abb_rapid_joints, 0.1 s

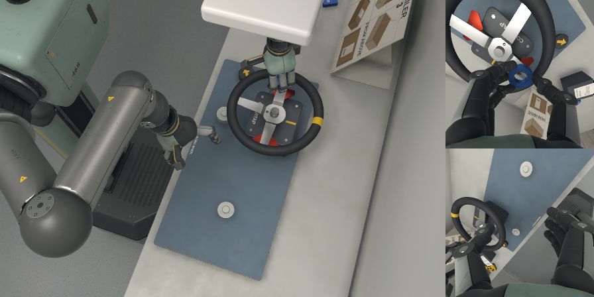R joints 118 32 -108 138 -69 -3 -18, 417 -91 264, 27 11 -96, -80 -52 -29, 89, tips 0 -54 145, 23 53 147, 0 53 147, -23 53 147. L joints 112 31 -116 100 -73 14 101, 548 173 232, 3 2 -100, -56 83 0, 39, tips 0 30 144, 23 -14 146, 0 -26 146, -23 -14 146. Torso joints 815. Base. Camera 657 -437 1283, -16 33 -93, 94 32 -5
T_ROB_R: MoveAbsJ [117.6,32.0,-107.8,138.1,-68.7,-3.5,-17.6], vmax, fine, tool0;
T_ROB_R: g_MoveTo 89.2;
T_ROB_R: Set_thumb [0.0,-54.3,145.1];
T_ROB_R: Set_index [23.0,53.0,146.8];
T_ROB_R: Set_middle [0.0,52.6,146.9];
T_ROB_R: Set_ring [-23.0,52.6,146.8];
T_ROB_L: MoveAbsJ [111.8,30.6,-115.9,99.8,-72.8,14.0,101.3], vmax, fine, tool0;
T_ROB_L: g_MoveTo 38.8;
T_ROB_L: Set_thumb [0.0,30.4,144.3];
T_ROB_L: Set_index [23.0,-14.0,146.3];
T_ROB_L: Set_middle [0.0,-26.2,146.2];
T_ROB_L: Set_ring [-23.0,-13.8,146.0];
Set_torso [815.4];
Set_base [0.0,0.0,0.0];

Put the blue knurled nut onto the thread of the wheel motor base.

T_ROB_R: g_MoveTo 89.7;
T_ROB_R: Set_thumb [0.0,-54.8,145.0];
T_ROB_R: Set_index [23.0,53.4,146.8];
T_ROB_R: Set_middle [0.0,53.0,146.9];
T_ROB_R: Set_ring [-23.0,52.9,146.8];
T_ROB_L: MoveAbsJ [109.8,23.8,-116.5,95.5,-70.6,14.0,120.5], vmax, fine, tool0;
T_ROB_L: g_MoveTo 24.4;
T_ROB_L: Set_thumb [0.0,6.4,136.3];
T_ROB_L: Set_index [23.0,-1.2,141.2];
T_ROB_L: Set_middle [0.0,-14.0,142.5];
T_ROB_L: Set_ring [-23.0,-2.8,141.6];
Set_base [0.0,-0.1,0.0];
